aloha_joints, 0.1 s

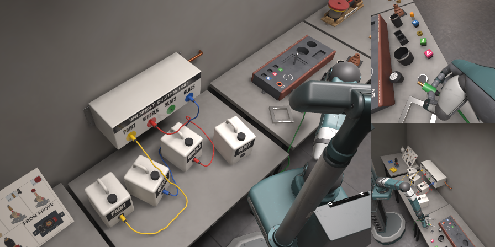R joints 36 61 95 -7 89, 583 -344 156, 68 24 -69, -22 -83 -51, 4, tips 18 33 107, 18 59 109, 6 46 62. Torso joints 805. Base. Camera -317 564 1469, 58 -18 -79, -30 -95 0
[0.635, 1.068, 1.659, -0.128, 1.558, 0.04, 0.018, 0.033, 0.107, 0.018, 0.059, 0.109, 0.006, 0.046, 0.062, 0.805, 0.000, 0.000, 0.000]

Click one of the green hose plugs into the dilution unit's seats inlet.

[0.636, 1.068, 1.659, -0.127, 1.557, 0.00, 0.019, 0.045, 0.101, 0.020, 0.047, 0.102, 0.006, 0.046, 0.061, 0.805, 0.000, 0.000, 0.000]
